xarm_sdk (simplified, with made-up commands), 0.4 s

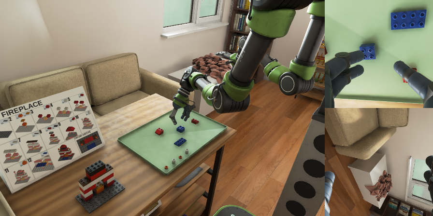R 538 -411 269, 83 -23 -50, 51 -4 86, 126, tips 0 -75 146, 12 74 147, -12 74 147. L 487 28 94, 4 -9 -100, 11 99 -9, 42, tips 0 30 145, 12 -29 146, -12 -29 146. Base. Camera -146 858 751, 58 -64 -50, -72 -69 4
right.set_servo_cartesian([538.3, -410.7, 269.2, 120.2, 4.6, 77.4])
right.set_gripper_position(850)
right.move_thumb(0.0, -74.9, 145.6)
right.move_index(11.5, 73.7, 146.7)
right.move_middle(-11.5, 73.7, 146.7)
left.set_servo_cartesian([487.3, 27.8, 93.5, -175.1, 2.8, 173.9])
left.set_gripper_position(286)
left.move_thumb(0.0, 30.3, 145.3)
left.move_index(11.5, -29.4, 146.4)
left.move_middle(-11.5, -29.0, 146.1)
base.move(0.0, 0.0, 0.0)

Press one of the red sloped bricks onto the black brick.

right.set_servo_cartesian([538.3, -410.7, 269.1, 120.2, 4.5, 77.4])
right.move_thumb(0.0, -74.8, 145.6)
right.move_index(11.5, 73.6, 146.8)
right.move_middle(-11.5, 73.6, 146.8)
left.set_servo_cartesian([491.3, -57.6, 80.2, -178.7, -0.7, 127.6])
left.set_gripper_position(285)
left.move_thumb(0.0, 30.2, 145.5)
left.move_index(11.5, -29.0, 146.6)
left.move_middle(-11.5, -29.1, 146.1)
base.move(0.1, -0.1, 0.0)
